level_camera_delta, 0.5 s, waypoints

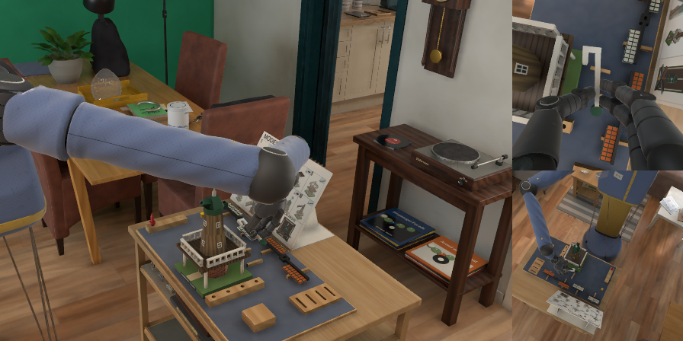R 41 1001 1577, -29 92 25, 73 4 68, 3, tips 0 -14 175, 15 11 178, -15 12 178. Base. Camera 1126, 2 44 90, 100 -4 0

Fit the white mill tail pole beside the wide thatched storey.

R510432479560502533497t500510496i500492497m500491497 B500500500
